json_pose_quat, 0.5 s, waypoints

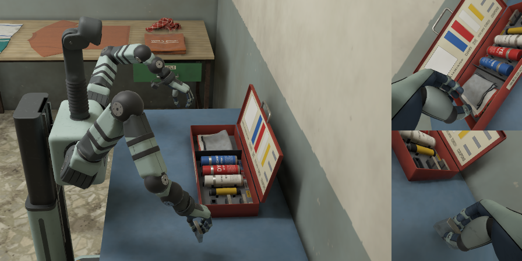R 440 -316 109, -1 1 -100, 95 32 0, 7, tips 12 27 104, 17 47 105, 3 47 105, -11 47 101. L 426 298 225, 9 -2 -100, -98 17 -9, 23, tips 13 -21 104, 18 -57 105, 3 -57 105, -11 -57 103. Base. Camera 316 -1406 1132, 8 85 -52, 100 -8 3
{"right": {"position": [0.440, -0.316, 0.109], "rotation": [0.005, -0.584, -0.812, -0.001], "gripper": 0.007, "thumb": [0.012, 0.027, 0.104], "index": [0.017, 0.047, 0.105], "middle": [0.003, 0.047, 0.105], "ring": [-0.011, 0.047, 0.101]}, "left": {"position": [0.426, 0.298, 0.225], "rotation": [0.029, -0.642, 0.765, -0.036], "gripper": 0.023, "thumb": [0.013, -0.021, 0.104], "index": [0.018, -0.057, 0.105], "middle": [0.003, -0.057, 0.105], "ring": [-0.011, -0.057, 0.103]}, "base": [0.000, 0.000, 0.000]}

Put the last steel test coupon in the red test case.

{"right": {"position": [0.512, -0.128, 0.108], "rotation": [0.007, -0.676, -0.737, 0.001], "gripper": 0.000, "thumb": [0.012, 0.040, 0.100], "index": [0.017, 0.039, 0.102], "middle": [0.003, 0.042, 0.103], "ring": [-0.011, 0.046, 0.101]}, "left": {"position": [0.426, 0.299, 0.225], "thumb": [0.013, -0.022, 0.104], "ring": [-0.011, -0.058, 0.103]}}
